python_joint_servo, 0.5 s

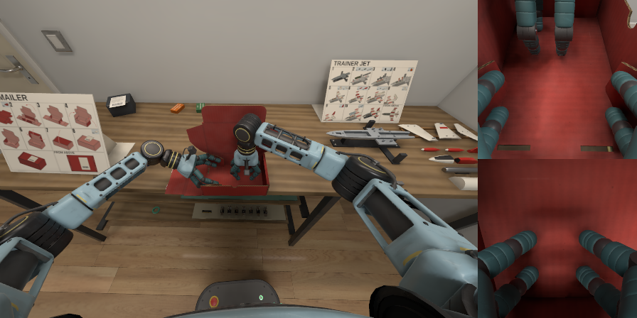R joints 67 19 -72 83 67 -96 -28, 503 -53 838, 1 1 -100, 6 100 1, 35, tips 19 -25 131, 19 26 131, -19 25 131, -19 -26 131. L joints 48 42 -58 84 117 -63 15, 497 64 856, -5 -86 -51, -100 6 0, 91, tips 19 54 132, 19 -53 132, -19 -55 131, -19 55 132. Torso joints 644. Base. Head -4 48. Camera 130 -4 1342, 67 -5 -74, -7 -100 0
right.servo_j([1.166, 0.335, -1.253, 1.441, 1.162, -1.674, -0.487])
right.gripper.move(0.035)
right.move_thumb(0.019, -0.025, 0.131)
right.move_index(0.019, 0.026, 0.131)
right.move_middle(-0.019, 0.025, 0.131)
right.move_ring(-0.019, -0.026, 0.131)
left.servo_j([0.836, 0.734, -1.016, 1.468, 2.038, -1.095, 0.256])
left.gripper.move(0.091)
left.move_thumb(0.019, 0.054, 0.132)
left.move_index(0.019, -0.053, 0.132)
left.move_middle(-0.019, -0.055, 0.131)
left.move_ring(-0.019, 0.055, 0.132)
torso.move(0.644)
base.move(0.000, 0.000, 0.000)
head.move(-0.067, 0.839)

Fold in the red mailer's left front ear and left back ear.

right.servo_j([1.149, 0.345, -1.256, 1.445, 1.156, -1.649, -0.490])
right.gripper.move(0.038)
right.move_thumb(0.019, -0.029, 0.133)
right.move_middle(-0.019, 0.026, 0.131)
left.servo_j([0.760, 0.886, -0.865, 1.409, 2.184, -1.278, -0.052])
left.gripper.move(0.096)
left.move_thumb(0.019, 0.056, 0.131)
left.move_index(0.019, -0.056, 0.131)
left.move_middle(-0.019, -0.054, 0.131)
base.move(0.000, 0.000, 0.001)
